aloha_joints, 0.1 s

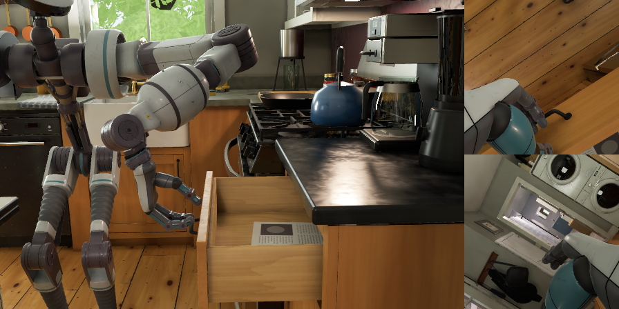R joints 66 43 -24 129 27 -39 121, 738 -84 1144, 37 93 6, 93 -37 3, 119, tips 21 -14 152, 30 130 154, 6 130 155. L joints -42 120 53 110 71 -87 -38, 619 492 809, -1 91 -42, 1 42 91, 26, tips 22 -35 153, 30 -82 155, 6 -82 155. Torso joints 346. Camera 1747 582 1198, -98 1 -22, 2 100 -2
[-0.740, 2.091, 0.930, 1.922, 1.231, -1.521, -0.656, 0.22, 0.022, -0.035, 0.153, 0.030, -0.082, 0.155, 0.006, -0.082, 0.155, 1.143, 0.742, -0.427, 2.244, 0.475, -0.675, 2.120, 1.00, 0.021, -0.014, 0.152, 0.030, 0.130, 0.154, 0.006, 0.130, 0.155, 0.346]

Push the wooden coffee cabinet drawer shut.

[-0.714, 2.015, 0.902, 1.884, 1.200, -1.491, -0.758, 0.25, 0.021, -0.032, 0.153, 0.030, -0.082, 0.155, 0.006, -0.081, 0.155, 1.145, 0.740, -0.427, 2.244, 0.474, -0.678, 2.120, 1.00, 0.021, -0.014, 0.152, 0.030, 0.130, 0.154, 0.006, 0.130, 0.155, 0.345]
